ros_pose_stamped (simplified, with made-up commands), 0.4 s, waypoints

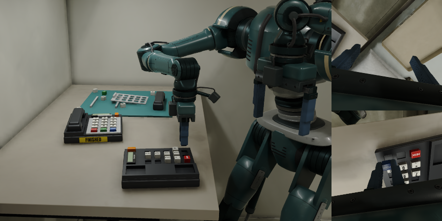R 390 -39 68, 0 0 -100, 47 88 0, 19. L 398 310 238, 0 0 -100, 0 100 0, 110. Base. Camera 980 802 497, -50 -80 -32, -85 53 1
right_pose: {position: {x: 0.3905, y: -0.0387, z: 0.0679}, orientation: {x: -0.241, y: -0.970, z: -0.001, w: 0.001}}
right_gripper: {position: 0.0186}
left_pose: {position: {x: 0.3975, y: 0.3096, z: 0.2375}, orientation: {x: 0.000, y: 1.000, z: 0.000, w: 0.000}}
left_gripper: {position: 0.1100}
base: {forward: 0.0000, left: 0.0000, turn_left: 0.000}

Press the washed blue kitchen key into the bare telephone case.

right_pose: {position: {x: 0.3909, y: -0.0326, z: 0.0638}, orientation: {x: -0.242, y: -0.970, z: -0.003, w: 0.001}}
right_gripper: {position: 0.0000}
left_pose: {position: {x: 0.3974, y: 0.3093, z: 0.2376}, orientation: {x: 0.000, y: 1.000, z: 0.000, w: 0.000}}
base: {forward: -0.0003, left: -0.0002, turn_left: 0.000}
